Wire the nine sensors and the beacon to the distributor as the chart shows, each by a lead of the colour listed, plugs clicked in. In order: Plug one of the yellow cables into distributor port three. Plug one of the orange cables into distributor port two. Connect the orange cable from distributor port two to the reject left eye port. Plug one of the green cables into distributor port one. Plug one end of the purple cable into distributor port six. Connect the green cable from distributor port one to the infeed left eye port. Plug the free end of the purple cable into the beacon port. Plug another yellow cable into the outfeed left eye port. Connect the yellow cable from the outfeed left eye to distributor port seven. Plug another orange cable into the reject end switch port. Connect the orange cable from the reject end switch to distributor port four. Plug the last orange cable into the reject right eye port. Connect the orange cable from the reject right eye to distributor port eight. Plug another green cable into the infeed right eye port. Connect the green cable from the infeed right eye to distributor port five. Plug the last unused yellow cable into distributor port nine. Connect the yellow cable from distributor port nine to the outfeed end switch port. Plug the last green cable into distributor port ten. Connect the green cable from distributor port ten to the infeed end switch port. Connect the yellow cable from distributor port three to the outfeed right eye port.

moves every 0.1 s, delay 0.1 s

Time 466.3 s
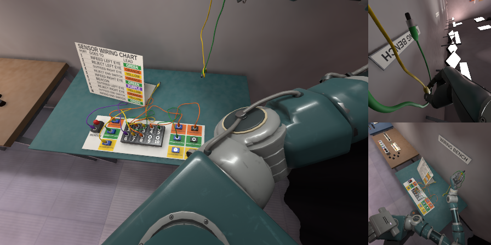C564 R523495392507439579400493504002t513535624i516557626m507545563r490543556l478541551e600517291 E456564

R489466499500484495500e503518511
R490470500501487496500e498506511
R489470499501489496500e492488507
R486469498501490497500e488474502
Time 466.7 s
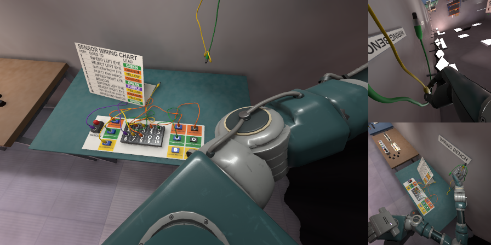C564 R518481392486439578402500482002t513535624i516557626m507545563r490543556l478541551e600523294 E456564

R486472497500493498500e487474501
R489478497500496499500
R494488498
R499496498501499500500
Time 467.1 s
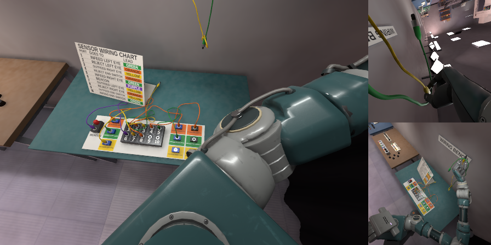C564 R513470392477439576404503474002t513535624i516558626m507545563r490543556l478541551e596514296 E456564

hold
R500499498
hold
hold
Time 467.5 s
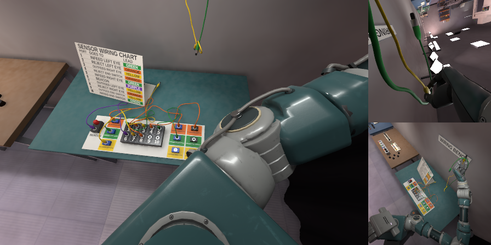C564 R513470392477439576404503473002t513535624i516558626m507545563r490543556l478541551e595513296 E456564

hold
hold
hold
hold
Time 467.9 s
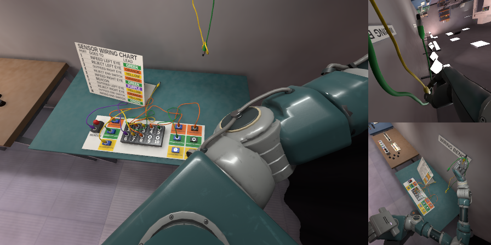C564 R513470392477439576404503473002t513535624i516558626m507545563r490543556l478541551e595513296 E456564

hold
hold
hold
hold
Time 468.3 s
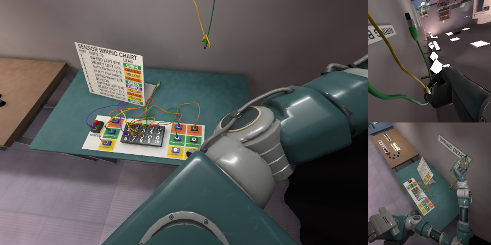C564 R513470392477439576404503473002t513535624i516557626m507545563r490543556l478541551e595513296 E456564

hold
hold
hold
hold
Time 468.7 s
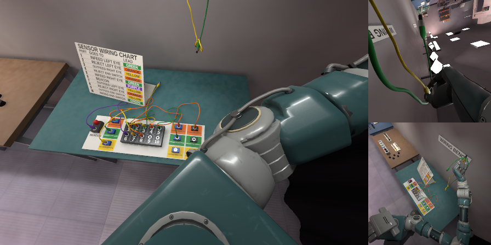C564 R513470392477439576404503473002t513535624i516558626m507545563r490543556l478541551e595513296 E456564

hold
hold
hold
hold
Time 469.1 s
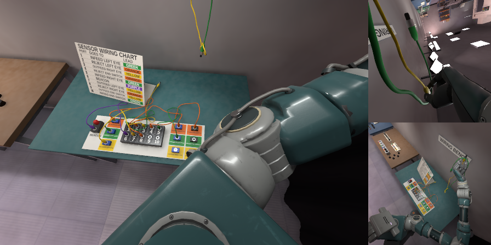C564 R513470392477439576404503473002t513535624i516557626m507545563r490543556l478541551e595513296 E456564

hold
hold
hold
hold
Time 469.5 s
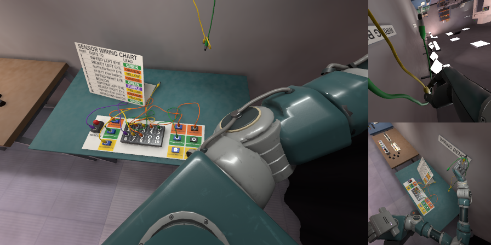C564 R513470392477439576404503473002t513535624i516558626m507545563r490543556l478541551e595513296 E456564

hold
hold
hold
hold
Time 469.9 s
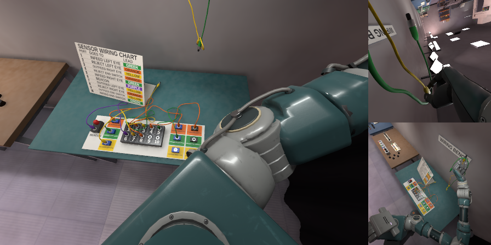C564 R513470392477439576404503473002t513535624i516558626m507545563r490543556l478541551e595513296 E456564

hold
hold
hold
hold
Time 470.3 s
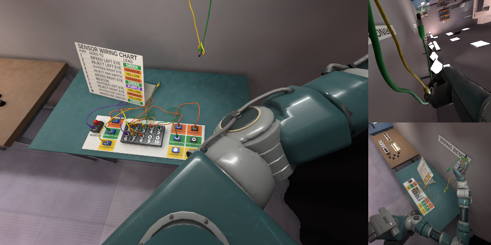C564 R513470392477439576404503473002t513535624i516558626m507545563r490543556l478541551e595513296 E456564

hold
hold
hold
hold
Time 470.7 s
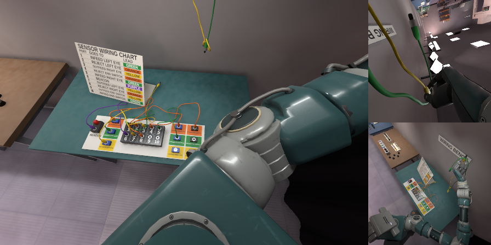C564 R513470392477439576404503473002t513535624i516557626m507545563r490543556l478541551e595513296 E456564

hold
hold
hold
hold
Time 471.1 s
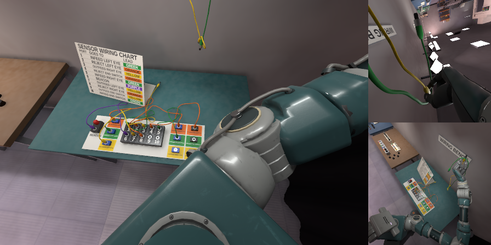C564 R513470392477439576404503473002t513535624i516558626m507545563r490543556l478541551e595513296 E456564

hold
hold
hold
hold
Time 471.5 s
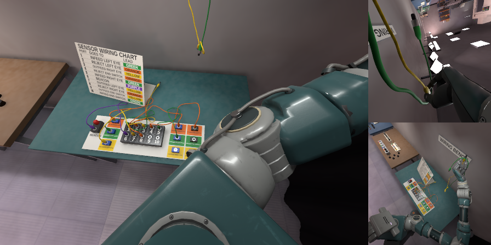C564 R513470392477439576404503473002t513535624i516558626m507545563r490543556l478541551e595513296 E456564

hold
hold
hold
hold
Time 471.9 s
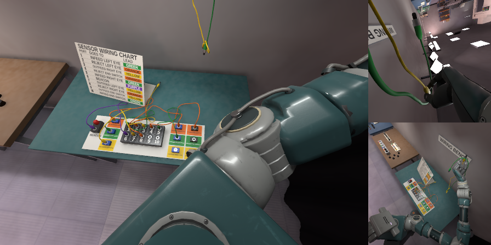C564 R513470392477439576404503473002t513535624i516557626m507545563r490543556l478541551e595513296 E456564

hold
hold
hold
hold
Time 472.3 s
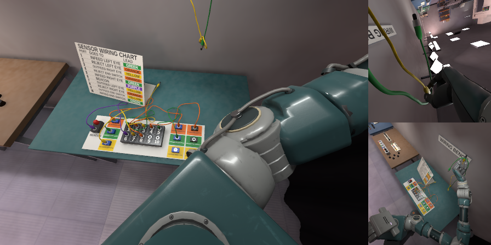C564 R513470392477439576404503473002t513535624i516558626m507545563r490543556l478541551e595513296 E456564

hold
hold
hold
hold
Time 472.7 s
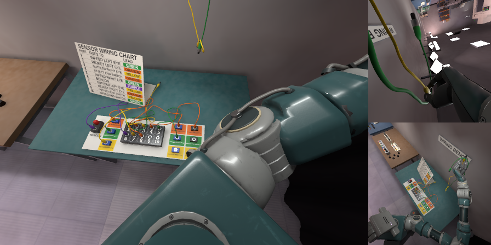C564 R513470392477439576404503473002t513535624i516558626m507545563r490543556l478541551e595513296 E456564

hold
hold
hold
hold
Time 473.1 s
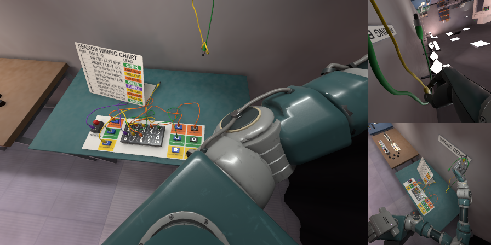C564 R513470392477439576404503473002t513535624i516558626m507545563r490543556l478541551e595513296 E456564

hold
hold
hold
hold
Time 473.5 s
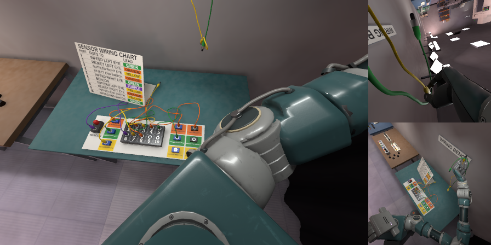C564 R513470392477439576404503473002t513535624i516557626m507545563r490543556l478541551e595513296 E456564

E498492
E495469
E490437
E485404
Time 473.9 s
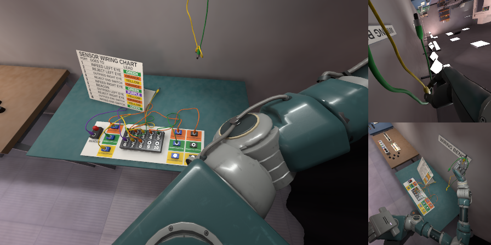C560 R511471391476439575404503472002t513535624i516558626m507545563r490543556l478541551e595514296 E455560

E481380
E480369
E481373
E484393
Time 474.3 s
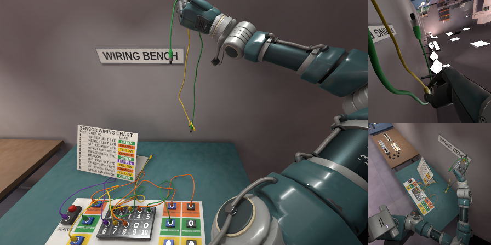C531 R499481386470439573407503464002t513535624i516558626m507545563r490543556l478541551e589524298 E451531

E488426
hold
hold
hold
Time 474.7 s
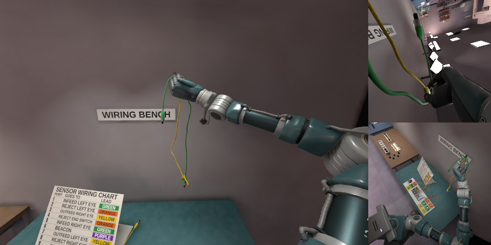C513 R491488385466439572409503460002t513535624i516558626m507545563r490543556l478541551e586531302 E448513

hold
hold
hold
hold
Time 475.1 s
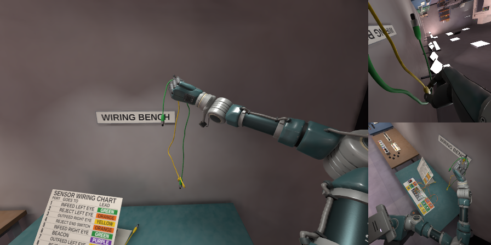C512 R490488385466439572409503459002t513535624i516558626m507545563r490543556l478541551e586531302 E448512

hold
hold
hold
hold
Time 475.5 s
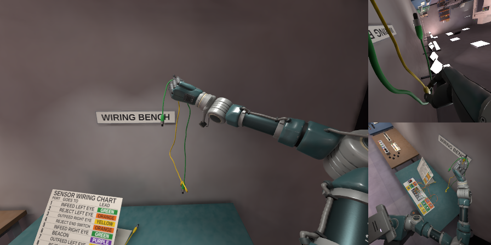C512 R490488385466439572409503459002t513535624i516558626m507545563r490543556l478541551e586531302 E448512

hold
hold
hold
hold
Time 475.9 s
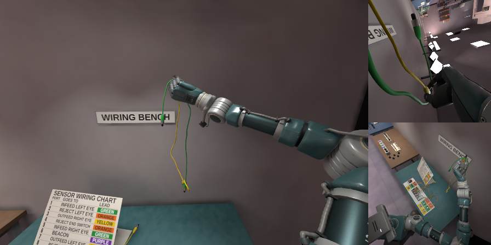C512 R490488385466439572409503459002t513535624i516558626m507545563r490543556l478541551e586531302 E448512

hold
hold
hold
hold
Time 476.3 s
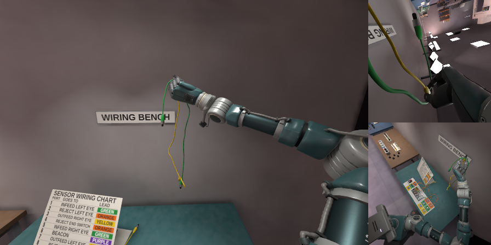C512 R490488385466439572409503459002t513535624i516558626m507545563r490543556l478541551e586531302 E448512

hold
hold
hold
hold
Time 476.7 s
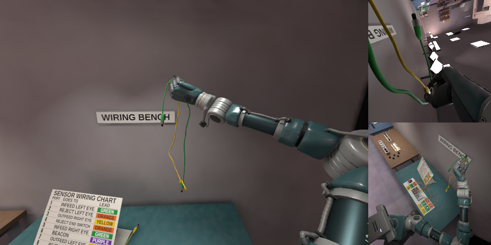C512 R490488385466439572409503459002t513535624i516558626m507545563r490543556l478541551e586531302 E448512

hold
hold
hold
hold
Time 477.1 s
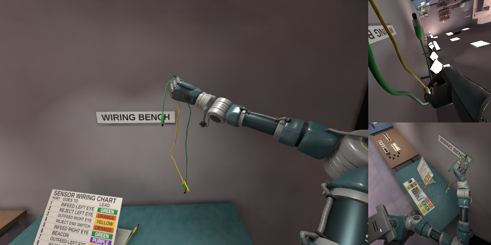C512 R490488385466439572409503459002t513535624i516557626m507545563r490543556l478541551e586531302 E448512

hold
hold
hold
hold
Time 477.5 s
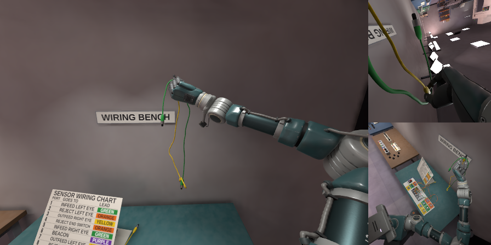C512 R490488385466439572409503459002t513535624i516558626m507545563r490543556l478541551e586531302 E448512

hold
hold
hold
hold
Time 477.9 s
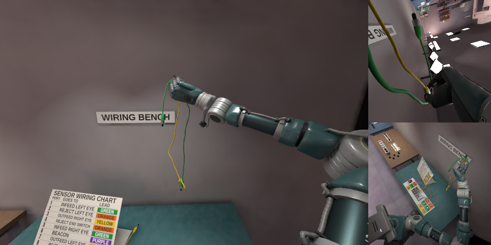C512 R490488385466439572409503459002t513535624i516558626m507545563r490543556l478541551e586531302 E448512

hold
hold
hold
hold
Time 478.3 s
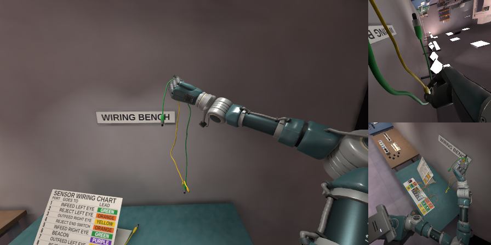C512 R490488385466439572409503459002t513535624i516558626m507545563r490543556l478541551e586531302 E448512

hold
hold
hold
hold
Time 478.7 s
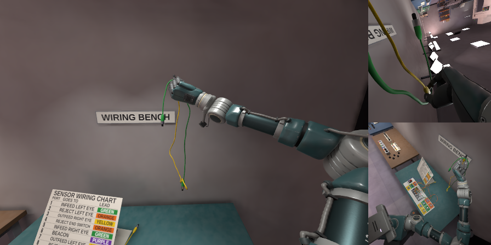C512 R490488385466439572409503459002t513535624i516558626m507545563r490543556l478541551e586531302 E448512

hold
hold
hold
hold
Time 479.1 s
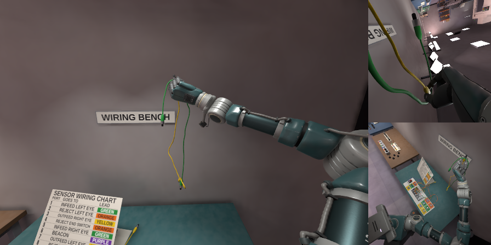C512 R490488385466439572409503459002t513535624i516558626m507545563r490543556l478541551e586531302 E448512

hold
hold
hold
hold
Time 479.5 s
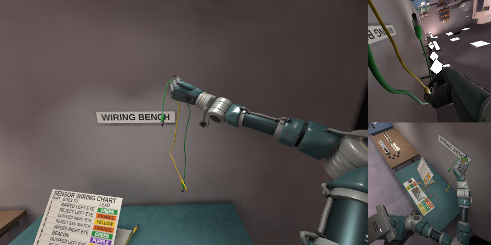C512 R490488385466439572409503459002t513535624i516558626m507545563r490543556l478541551e586531302 E448512

hold
hold
hold
hold
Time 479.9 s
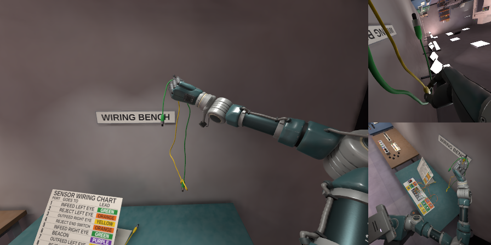C512 R490488385466439572409503459002t513535624i516558626m507545563r490543556l478541551e586531302 E448512

hold
hold
E500502
E500518
E500547
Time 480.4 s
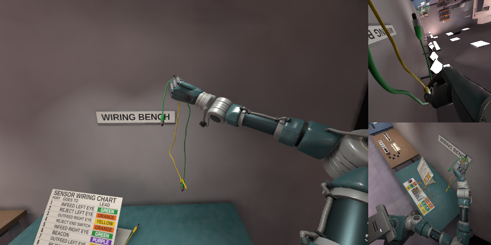C513 R490488385466439572409503459002t513535624i516558626m507545563r490543556l478541551e586531302 E448512

E500581
E499608
E499620
E499614
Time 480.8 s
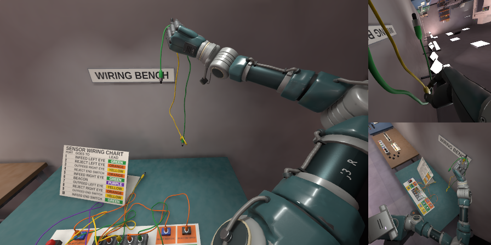C533 R490480386466439572409503459002t513535624i516558626m507545563r490543556l478541551e585523303 E448532

E499591
E499556
hold
hold
